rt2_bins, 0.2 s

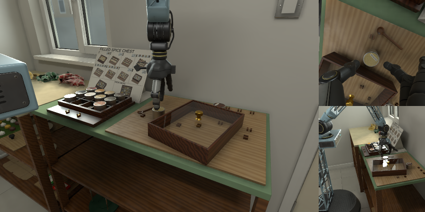R 640 16 95, 2 2 -100, 87 49 3, 66, tips 0 -46 175, 30 125 157, 0 44 178, -30 123 158. Base. Camera 94 -456 381, 69 60 -40, 66 -76 0

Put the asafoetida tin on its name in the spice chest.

0 128 128 126 128 128 128 143 128 128 128 128 128 128 128 128 128 128 128 128 128 128 128
